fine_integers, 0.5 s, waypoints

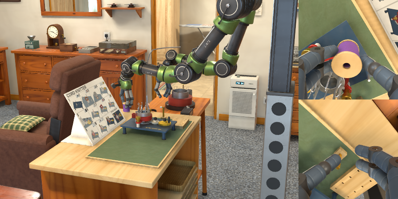R 564 -291 146, 0 0 -100, -64 -76 0, 20, tips 0 -19 145, 12 18 147, -12 18 146. L 672 23 168, -3 3 -100, 76 -65 -4, 29, tips 0 24 145, 12 -22 146, -12 -24 146. Base. Camera -161 1936 795, 33 -90 -28, -94 -34 -1
56396,-29052,14570,-29475,10756,15,1997,0,-1916,14504,1151,1798,14677,-1152,1784,14634,67244,2264,16779,-28197,-12973,200,2946,0,2363,14528,1152,-2230,14626,-1152,-2356,14648,0,0,0

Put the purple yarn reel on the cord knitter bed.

56394,-29106,14555,-29482,10759,15,1997,0,-1922,14501,1151,1805,14672,-1151,1792,14629,65903,-8581,16399,-28518,-12354,180,1465,0,1653,14358,1152,-1625,14459,-1151,-1653,14466,2,3,-2
